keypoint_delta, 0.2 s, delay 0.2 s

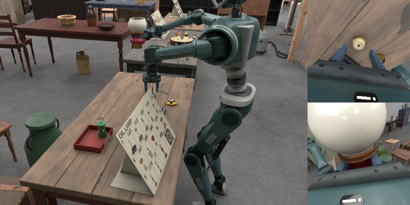R -107 404 1674, -68 1 -73, -73 -1 68, 53. L -4 722 1491, 0 100 0, 93 0 37, 66. Base. Camera 805, 1 48 88, 100 -1 0

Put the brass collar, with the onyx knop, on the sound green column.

R500498500497500502504500496 L501509499499501501499500501 B500500500
